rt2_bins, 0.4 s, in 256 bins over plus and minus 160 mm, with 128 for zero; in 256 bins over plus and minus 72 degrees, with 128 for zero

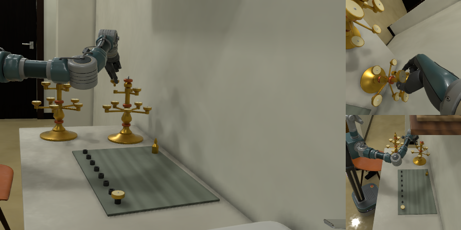R 632 -242 288, 31 -20 -93, 54 84 0, 22, tips 15 21 124, 15 70 125, 7 45 62, -10 43 56, -22 42 51. Base. Camera -601 -1403 495, 81 55 -20, 57 -82 7

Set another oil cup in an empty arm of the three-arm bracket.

0 140 134 131 128 128 128 237 128 128 128 128 128 128 128 128 128 128 128 128 128 128 128 128 128 128
